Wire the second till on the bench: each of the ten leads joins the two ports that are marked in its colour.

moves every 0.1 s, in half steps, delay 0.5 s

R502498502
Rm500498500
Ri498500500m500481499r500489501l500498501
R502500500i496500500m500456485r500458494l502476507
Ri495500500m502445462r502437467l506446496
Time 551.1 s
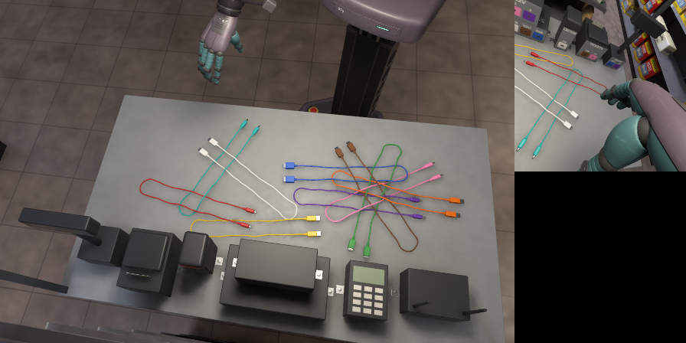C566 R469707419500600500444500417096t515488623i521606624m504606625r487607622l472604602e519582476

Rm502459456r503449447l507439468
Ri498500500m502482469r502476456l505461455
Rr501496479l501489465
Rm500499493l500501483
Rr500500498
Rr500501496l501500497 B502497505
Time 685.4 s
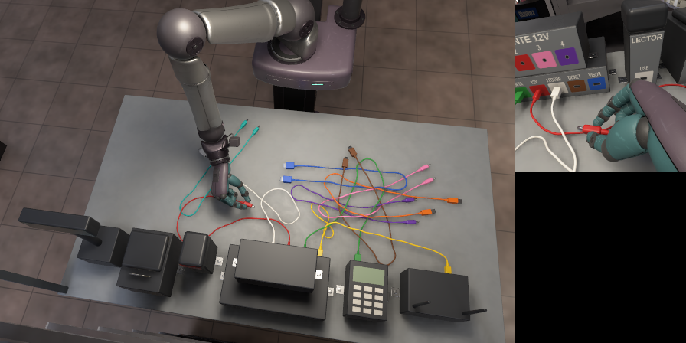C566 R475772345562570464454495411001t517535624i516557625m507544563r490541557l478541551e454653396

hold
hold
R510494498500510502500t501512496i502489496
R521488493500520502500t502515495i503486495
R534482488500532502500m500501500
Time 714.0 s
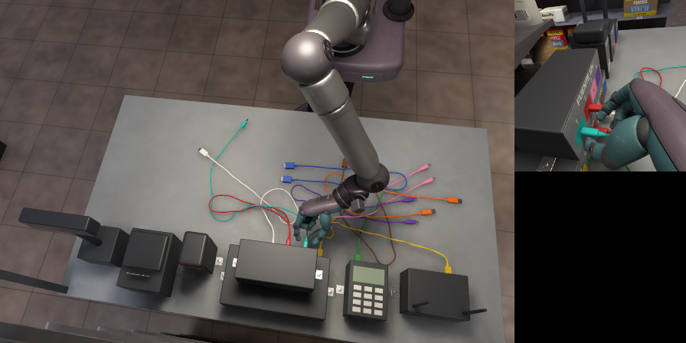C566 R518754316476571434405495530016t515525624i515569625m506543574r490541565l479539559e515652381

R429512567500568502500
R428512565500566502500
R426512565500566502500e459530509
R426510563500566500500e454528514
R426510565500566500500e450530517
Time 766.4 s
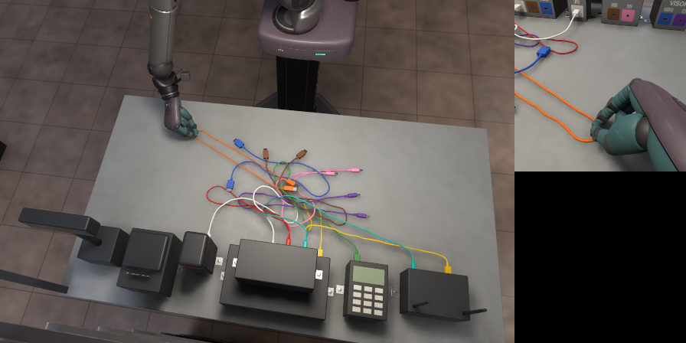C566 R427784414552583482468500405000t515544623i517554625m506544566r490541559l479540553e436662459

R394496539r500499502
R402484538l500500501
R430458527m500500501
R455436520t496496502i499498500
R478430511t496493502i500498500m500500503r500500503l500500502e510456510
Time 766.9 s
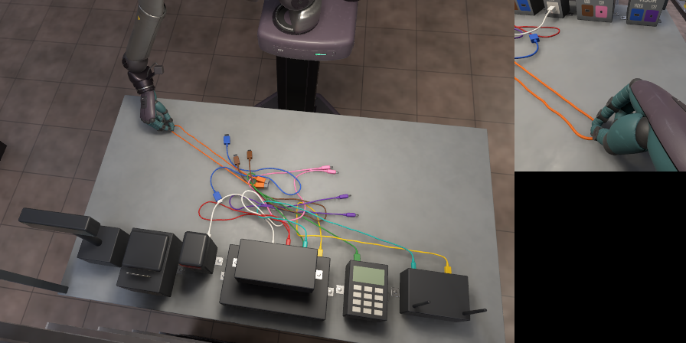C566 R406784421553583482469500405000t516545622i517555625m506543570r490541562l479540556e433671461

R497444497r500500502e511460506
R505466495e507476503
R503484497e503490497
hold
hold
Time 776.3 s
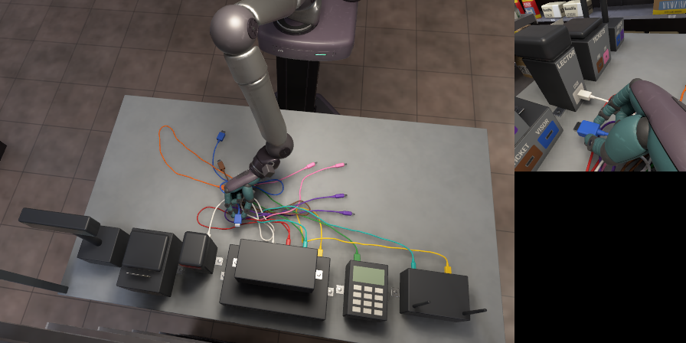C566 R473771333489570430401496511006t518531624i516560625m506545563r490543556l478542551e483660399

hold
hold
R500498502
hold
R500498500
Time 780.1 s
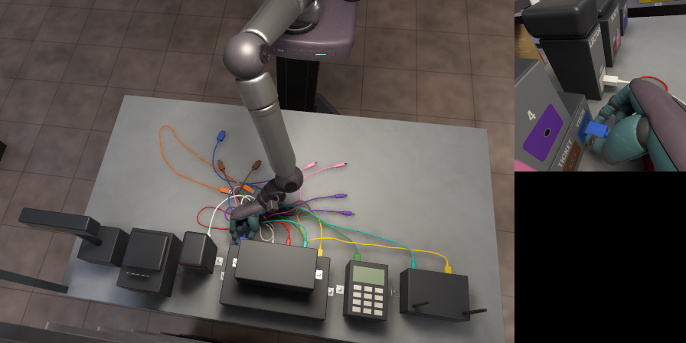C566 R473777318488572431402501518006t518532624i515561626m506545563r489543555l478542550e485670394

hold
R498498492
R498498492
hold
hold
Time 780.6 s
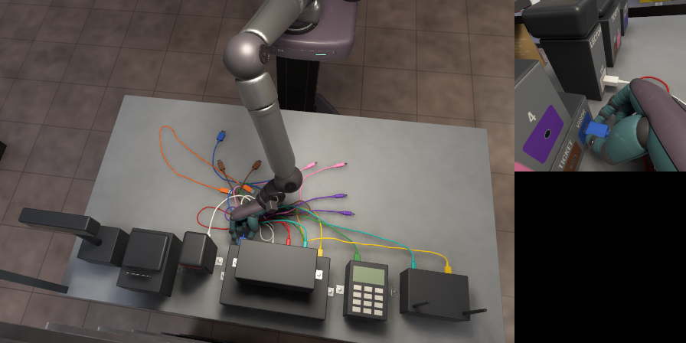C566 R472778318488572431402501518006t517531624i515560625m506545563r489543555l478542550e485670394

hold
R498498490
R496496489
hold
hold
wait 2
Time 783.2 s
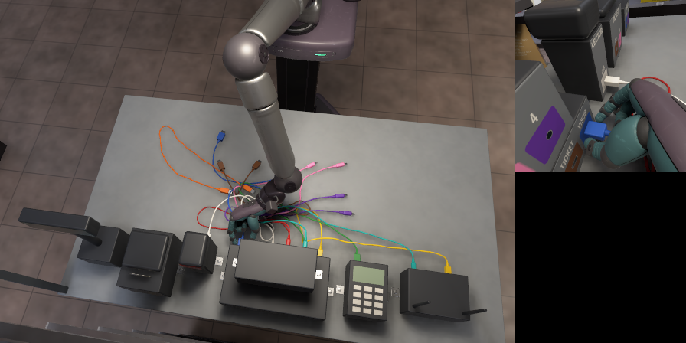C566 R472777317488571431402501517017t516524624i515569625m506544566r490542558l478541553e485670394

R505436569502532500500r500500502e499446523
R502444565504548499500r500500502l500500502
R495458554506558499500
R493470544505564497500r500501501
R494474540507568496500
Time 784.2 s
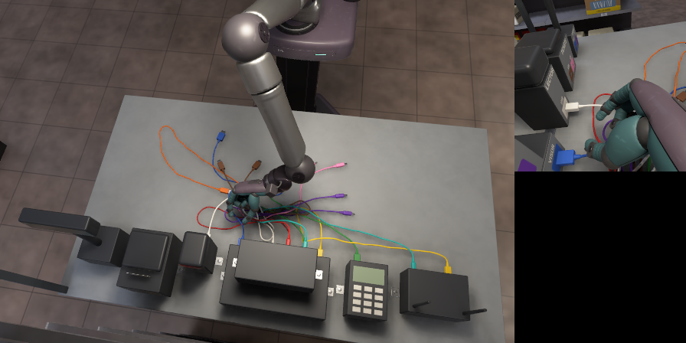C566 R471763334462574444418501557016t515525624i515570626m507543574r491540566l478539559e486660397

R487496542505568495500
R485498542505568495500
R483500543503568495500
R483498543503566493500
R483498545501566494500
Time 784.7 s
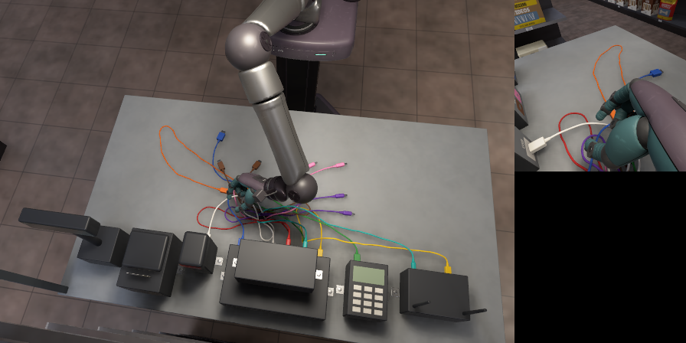C566 R468760343443577472456500590016t515525624i515570626m507543574r491540566l478539559e486666395

R483500545501566494500
R481502543501568494500
R480508541501568494500
R482514539498568492500
R481522537498566492500
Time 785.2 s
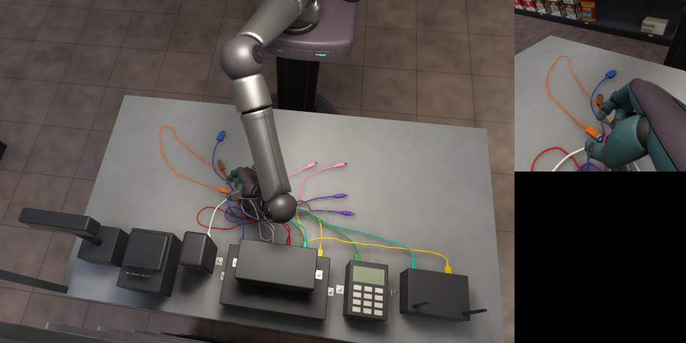C566 R465760353440580504504498600016t515525624i515570626m507543574r491540566l478539559e481673394

R481526537497566495500
R481530537497566495500
R483530536497566495500
R485528534497564495500
R484524532497558495500
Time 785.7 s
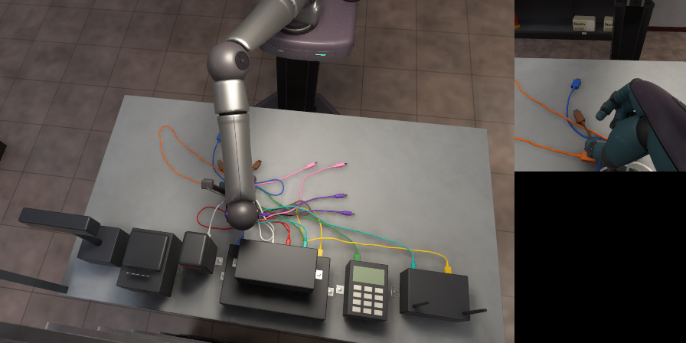C566 R461762363453583531552497585016t515525624i515570626m507543574r491540566l478539559e472680398

R487520525497546497500
R492516520497534497500
R497508513498522498500
hold
hold
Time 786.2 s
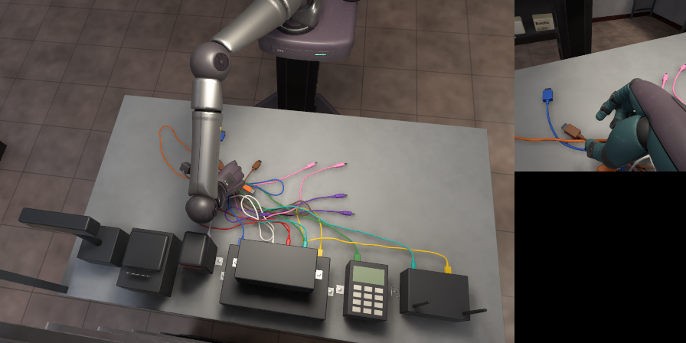C566 R458769370476585547585496552016t515525624i515570626m507543574r491540566l478539559e460686405

R500500502500500500500
hold
hold
R497516515500498500500
R494532528500496500500
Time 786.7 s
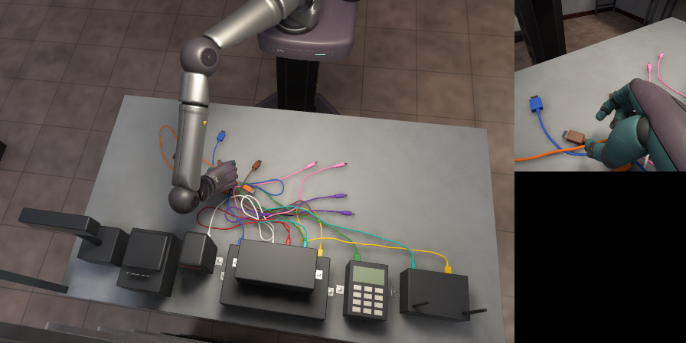C566 R457771373485586549593495537016t515525624i515570626m507543574r491540566l478539559e456687409

R491550535500496500500
R493556532500496500500
R494552522
R497540513
R499524506
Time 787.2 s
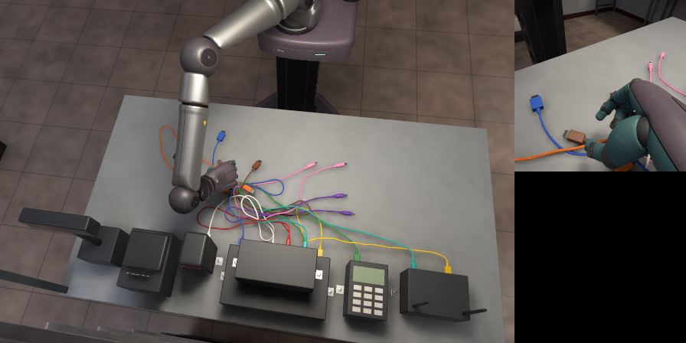C566 R457773375484586549592495538016t515525624i515570626m507543574r491540566l478539559e455688410

hold
hold
Rt498499501
hold
Rt497498501
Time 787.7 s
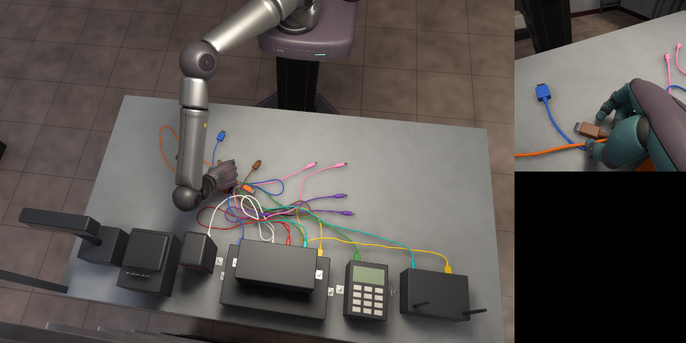C566 R455783379483585549592495540015t516526624i515570626m507543574r491540566l478539559e454693410

Rt498504500i500495500
Rt498505500
Ri500494500
R501506506t498501500i500494500
Ri500494500
Ri500494500
hold
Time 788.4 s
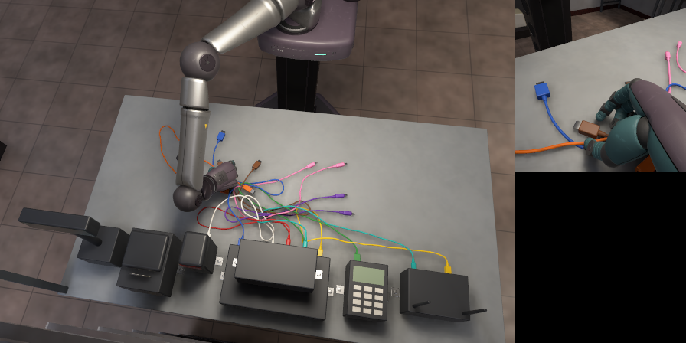C566 R455783378483586549592496540013t517527625i515566626m507543574r491540566l478539559e454693410

Rt499508498i501493498
Rt500517496i503486495m500500497r499500497l501501498
Rt501525492i504480491
Rt501526492i504479491m500500497r500500497l501501497
Rm500500497r500500497
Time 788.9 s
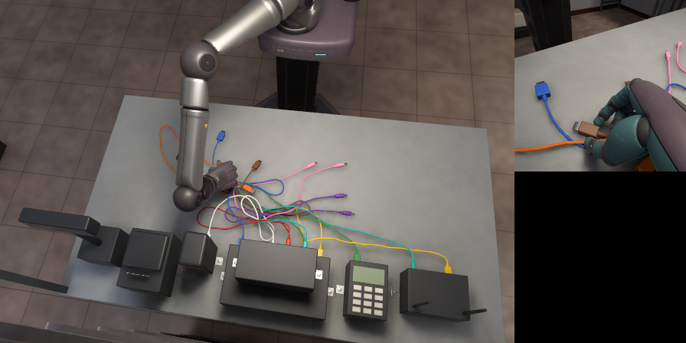C566 R455783378483586549592496540009t517527625i516559626m507543574r491540566l478539559e454693410

R503498505m500500497l500500498
R503486505t500525491m500500497r500500497l500500498
R501470506i504478490m500500497l500500498
R501450504t501525491m500500497r500501497l500501498
R500444502
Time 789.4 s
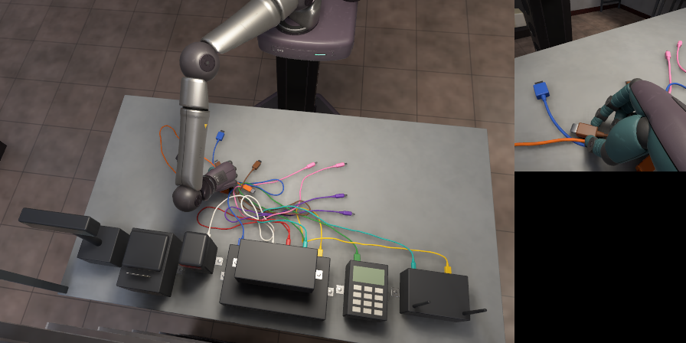C566 R455783378483586549592496540005t517530625i516556625m507544570r490540562l479540556e454693410

R502448502m500500497r500501497l500501498
R500462502
R500478502
R500490502m500501499r500501499l500500499
hold
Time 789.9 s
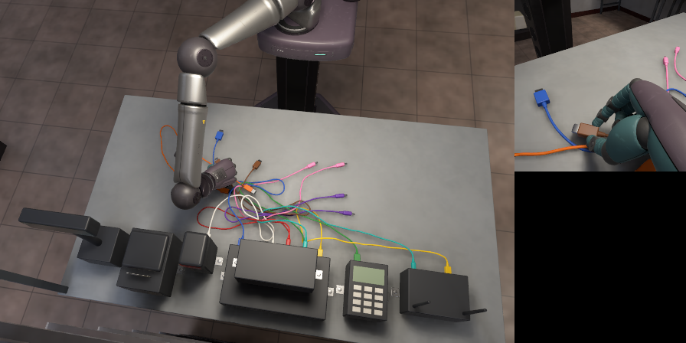C566 R455777379483586549591495540004t515531624i518556626m507544566r490541558l478541553e453688412

hold
hold
hold
R507498494500490500500t505533486i504469483r499501500
R514496487500478500500t506535485i505467482
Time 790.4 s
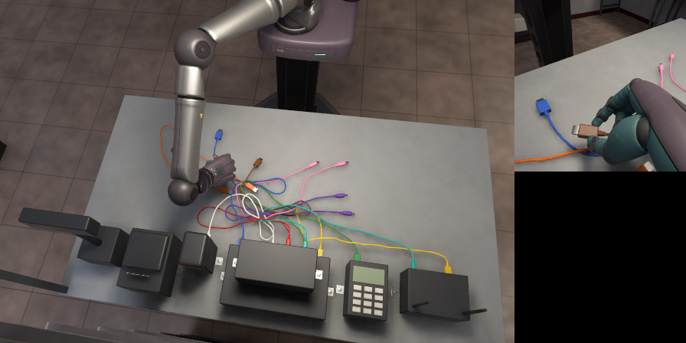C566 R455772379483586549592495540004t514531624i518556626m507544563r490542556l478541551e452684413

R520494479500464500500t506536484i505467481
R525494472498456500500
R530492467498446502500
R533492462498440502500
R535490462500436502500
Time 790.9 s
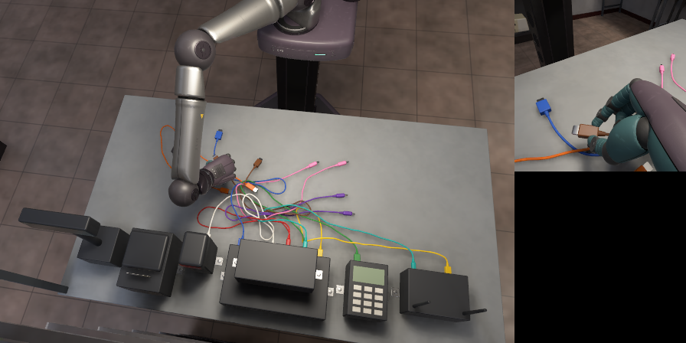C566 R456772378481585548589495544004t513531624i517556625m507545563r490543556l478541551e454684411

R535492462500436502500
R535494462498436502500
R533496462498436502500
R533496462498436502500
R531496463498436502500
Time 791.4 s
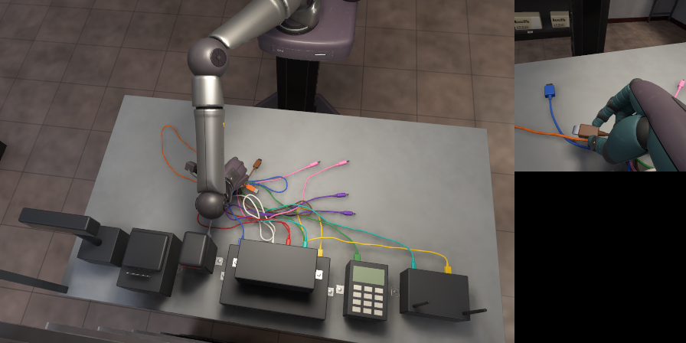C566 R461770370464586537566496575004t513531624i517556625m507545563r490543556l478541551e464683403

R530496461498436500500
R531496463498434500500
R531496463498434500500
R531498463498436500500
R528496461498436500500
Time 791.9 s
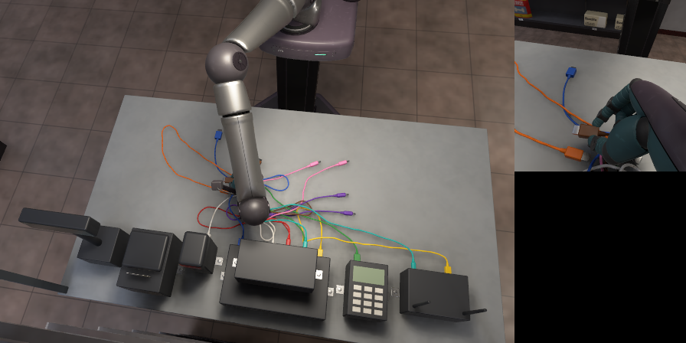C566 R468770361450585515524497597004t513531624i517556625m507545563r490543556l478541551e475679396

R528496461498436500500
R527496463498436500500
R527496463498436500500
R527496463498436500500
R526494462498434498500
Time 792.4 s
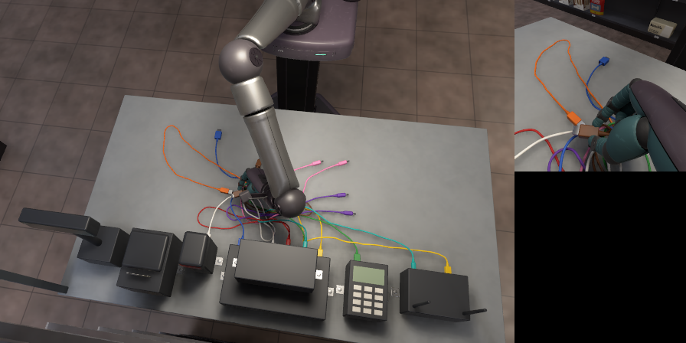C566 R474769351448585489476498597004t512531624i517556625m507545563r490543556l478541551e483673394

R526494462498434498500t510535484
R524496460498436498500
R523506454498438498500
R519516445498444498500
R510530441498458500500
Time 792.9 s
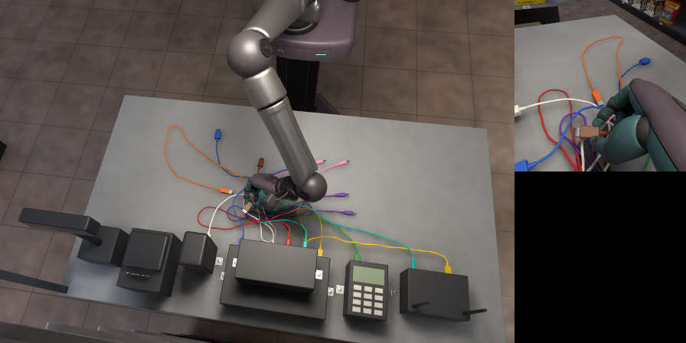C566 R480769342460585465434499575003t511532624i517556625m507545563r490543556l478541551e487667394

R501538440498476500500
R495536448498488500500t508536484i507466481
R493526459
R495514477
hold
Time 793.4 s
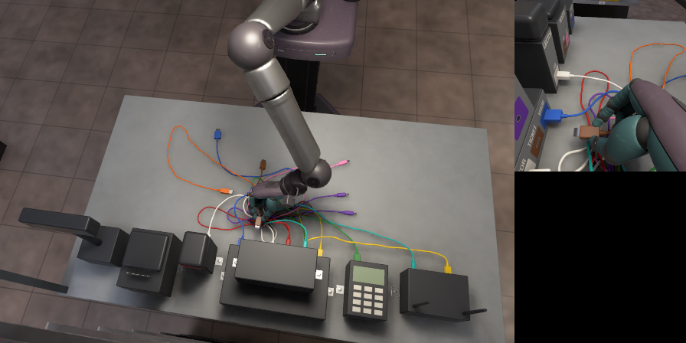C566 R486771331479584451408500540003t511532624i517556625m507545563r490543556l478541551e488664395

hold
hold
hold
hold
hold
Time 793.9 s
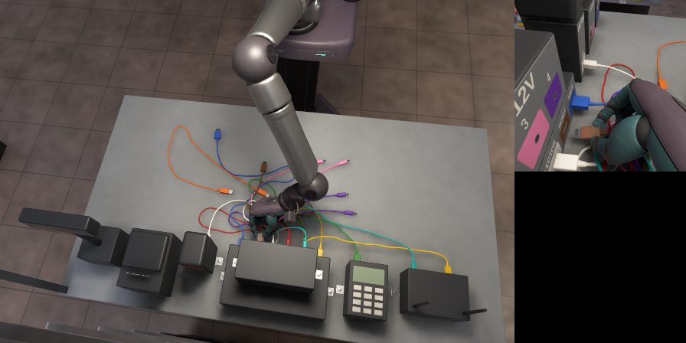C566 R485776322481584449406500535003t510532624i516556625m507545563r490543556l478541551e490671392

R497500503
hold
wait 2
R498498502498502492500
R497498503497506484500
R495498503492510473500
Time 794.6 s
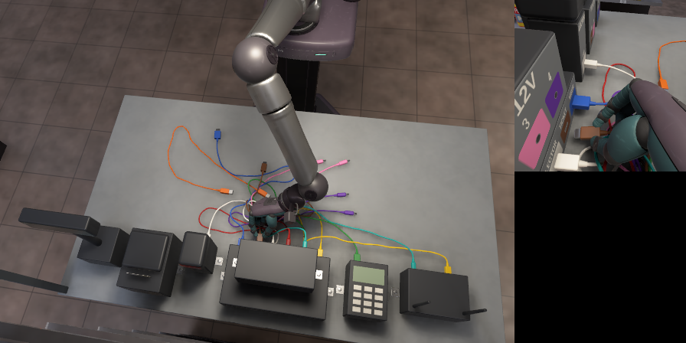C566 R485776322481584449406500535003t510532624i516556625m507545563r490543556l478541551e489671392

R493500506488512466500
R491500506487512460500
R491500508487512460500
R493498506488510466500
R495498505492508473500
hold
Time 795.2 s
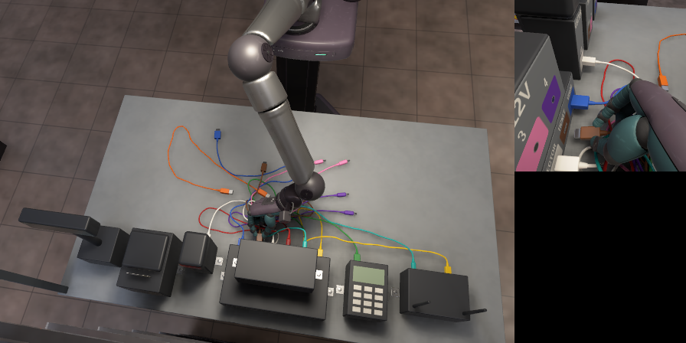C566 R485777323488584447408511538003t510532624i516556625m507545563r490543556l478541551e484669394

R498498500498502492500
hold
hold
hold
R502500500500502508500
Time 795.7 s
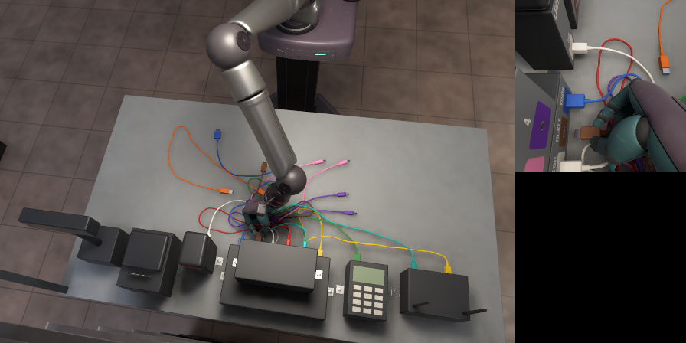C566 R484777323504581441417536544003t510532624i516556625m507545563r490543556l478541551e474667400

R504498499501504516500
R505498495504504526500
R507496492503506532500
R507496492503506532500
R507494494502506526500
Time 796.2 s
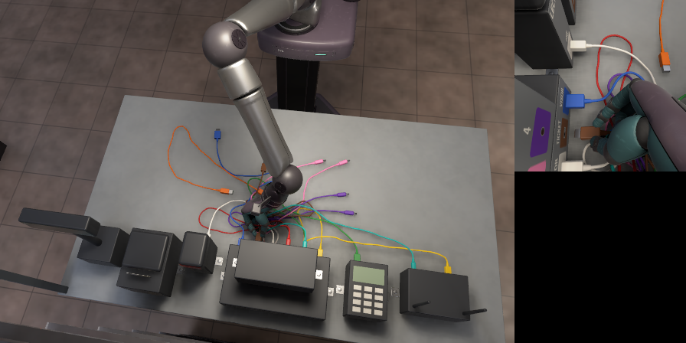C566 R484777323505581441418537544003t510532624i516556625m507545563r490543556l478541551e474667400

R503496497502504518500
hold
hold
hold
R498498498500500498500
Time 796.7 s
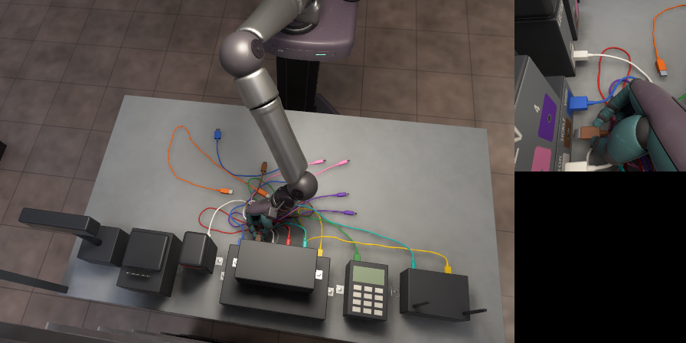C566 R484776322486581443414519548003t510532624i516556625m507545563r490543556l478541551e485670394

R497498495
R496498493
R496500493
R499500494
R499500494
R499498494
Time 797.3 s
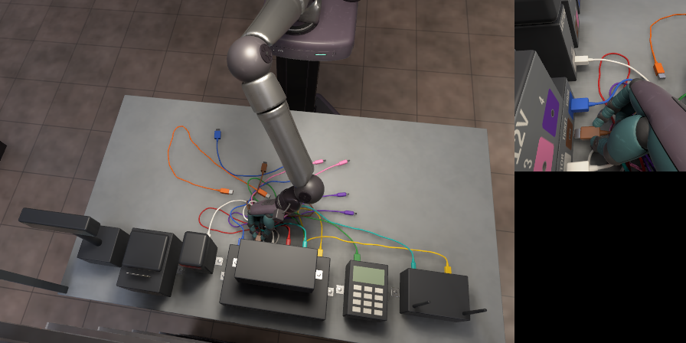C566 R484776321483581444414515548003t510532624i516556625m507545563r490543556l478541551e486671393

R499498494500500498500
hold
hold
hold
hold
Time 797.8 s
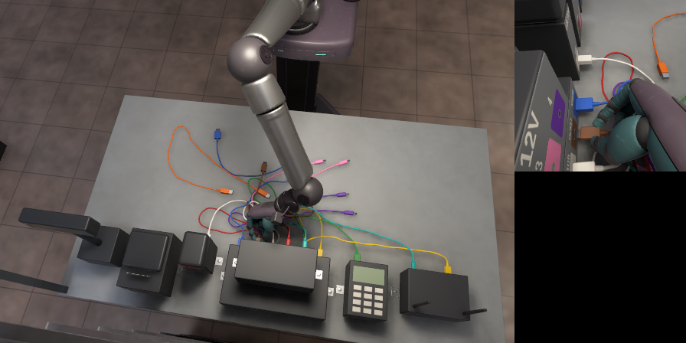C566 R484776319483581444414516549003t509532624i516556626m507545563r490543556l478541551e487672393

R500500500
R500500498
R501500494
R502500491
R503498487
R503498485
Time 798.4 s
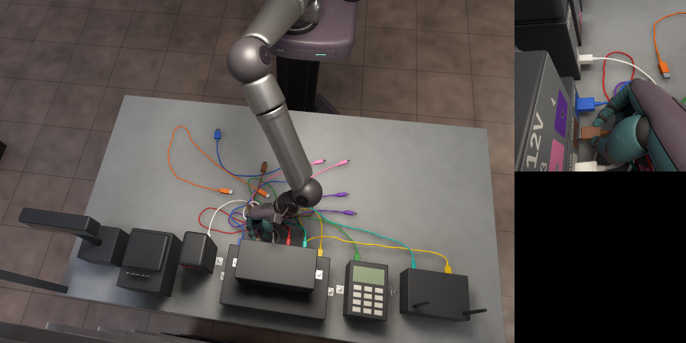C566 R484776319484581444414516549003t509533624i516557626m507545563r490543556l478541551e486672393

R502498483
R503500485
R503500485t515533485
R502500483
R502500481
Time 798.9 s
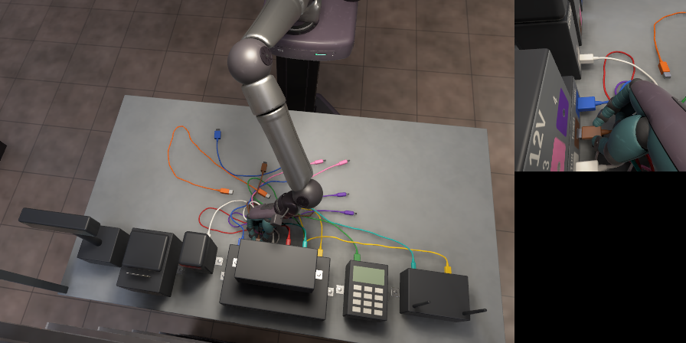C566 R484776318483581444414516549001t506534623i516557626m507545563r490543556l478541551e487673392

hold
hold
Rt516532486i508464480
hold
hold
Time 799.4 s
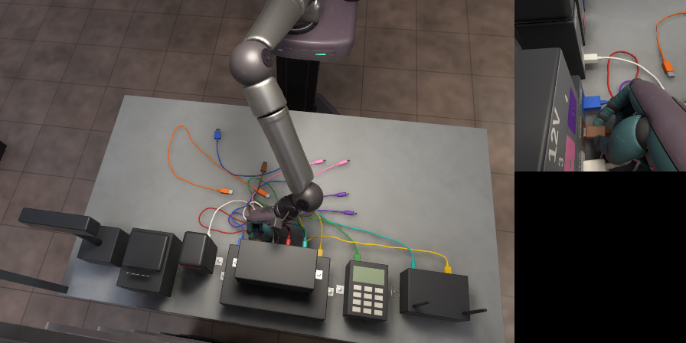C566 R483776315483581444414516549001t506535623i516558626m507545563r490543556l478541551e488674392

R503500497
R502500500
R500498502t517532486
R499498504
hold
R501498504
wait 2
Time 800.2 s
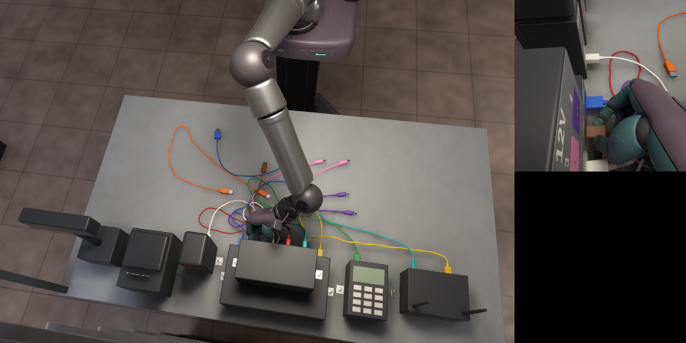C566 R483776315483581444414516549001t506535623i516558626m507545563r490543556l478541551e488674392

R500498502t513526490i505472487
Rt504509498i501490497
Rt500499500i500501500
Rt500497500i499503500
Rt501495500i500505500
Rt505489501i499511499m500500502r500499502l500499501
Rt506493501i499511498m500499507r500498506l501498506
Rt506496501i499508499m500499505r500499504l500499504
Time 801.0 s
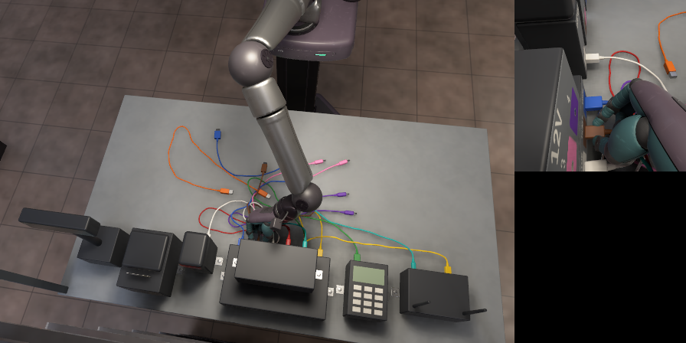C566 R483776316484581443414516548003t507533623i516558626m507545563r490543556l478541551e487673392

Rt504500500i500501500m500500506l501499503
Rm500500505r501498503l501500502
R499496504i500497500m500500505r501498504l501500502
R502480518m499500502e488486509
R503462534500498500500t501500500m499500501r500500502l500500502
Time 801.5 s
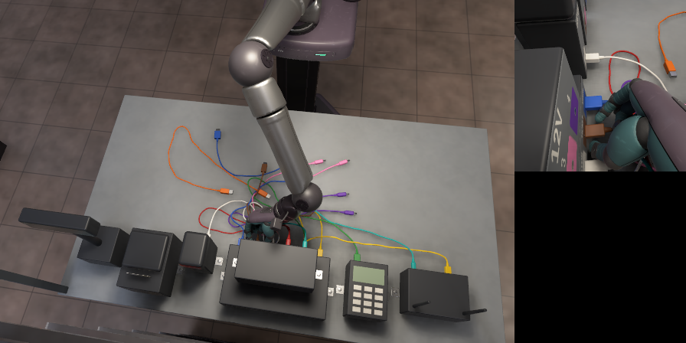C566 R484776316484581443414517548018t511524624i515570625m507544567r490541560l478540555e487673392

R506450554498484500500
R506450564498468502500m500500501r499501501
R501466561497454503500
R498484547497444503500
R496498538497438503500
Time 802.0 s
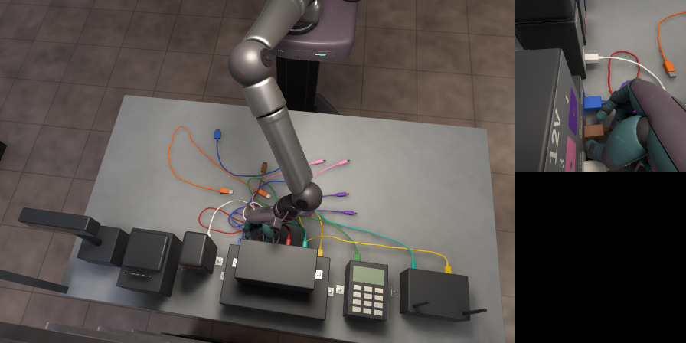C566 R484775317484581444414517549016t514524624i515569625m506544573r491539565l479540558e486671393

R497502531497436505500
R497502531497434505500
R497502531497434505500
R497504531497434503500e443490549
R496504529497436503500e434500553
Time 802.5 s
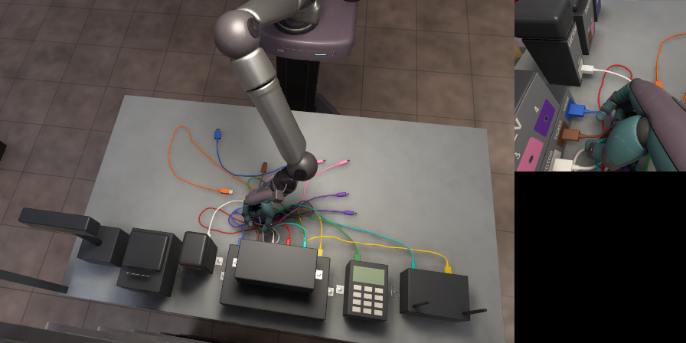C566 R485767328499579439404516522016t515525624i515569625m506543574r490540566l478540559e479656403

R496502529497436503500
R498502527495436503500
R498502527494434501500
R498500527494434501500
R496500528494434499500
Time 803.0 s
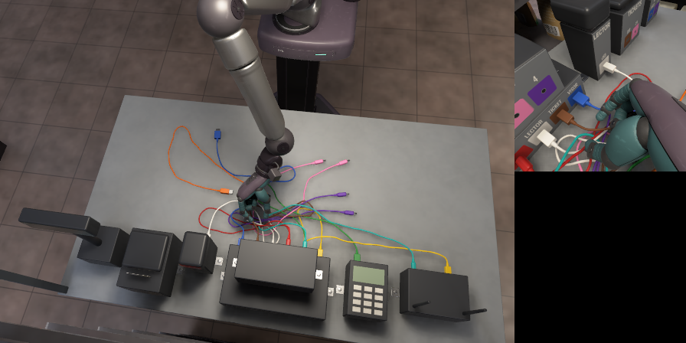C566 R485768334525578443404512474016t515525624i515569625m506543574r490540566l478540559e469652412

R497498525494434499500
R497498525493434497500
R497498523494436499500
R495498524493436497500
R494498522493436497500
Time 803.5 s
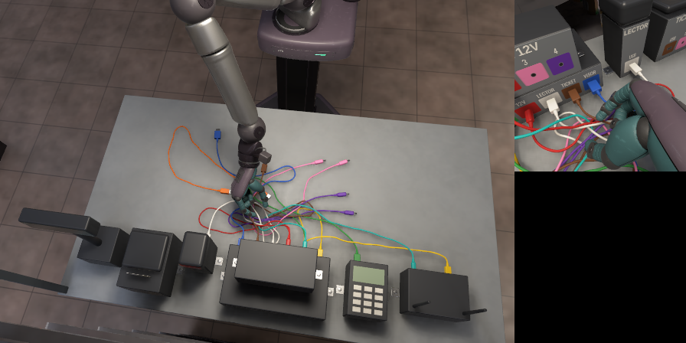C566 R485769340548577459427510433016t515525624i515569625m506543574r490540566l478540559e452657427

R495498524493436497500
R497498523491436498500
R501498524493434497500
R503498524493434497500
R503500524495434497500
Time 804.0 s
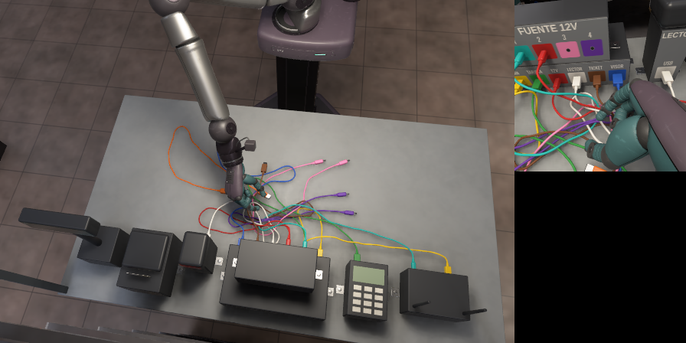C566 R486769346563576484467507406016t515525624i515569625m506543574r490540566l478540559e434678448

R505502523497436497500
R505504523499436494500
R507506523499434494500
R507506523499434494500
R507506523499434494500
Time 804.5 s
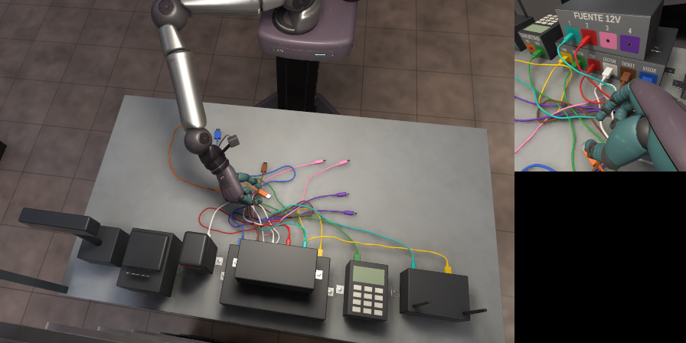C566 R485769352565575511514503401016t515525624i515569625m506543574r490540566l478540559e431699453

R507506525501434494500
R507506525501436494500
R507506525501436496500
R509508525499436496500e547516422
R509506523499438496500
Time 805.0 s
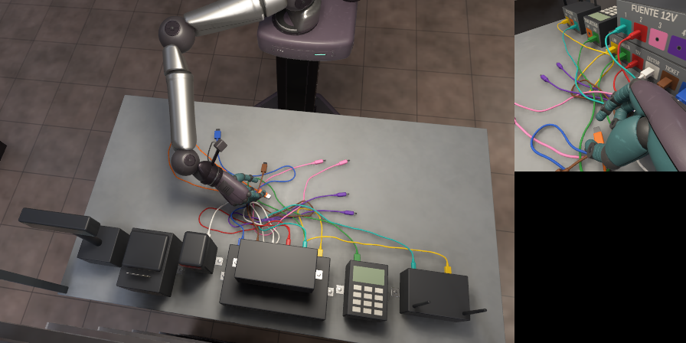C566 R485770358556573540558500419016t515525624i515569625m506543574r490540566l478540559e436705439

R509506521499444496500
R506504517501456496500
R505502515502466498500
hold
R501500506500490500500
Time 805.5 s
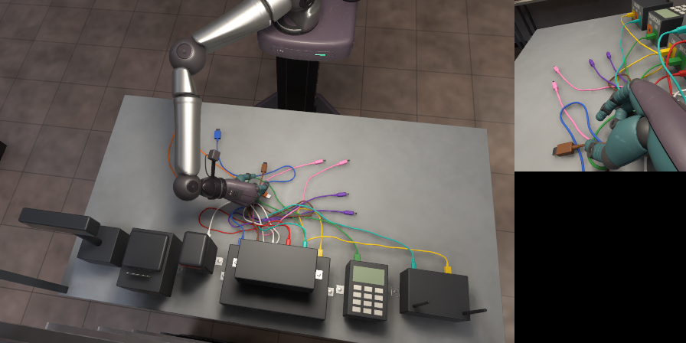C566 R486772364534571561589497455016t515525624i515569625m506543574r490540566l478540559e445708423

hold
hold
hold
hold
hold
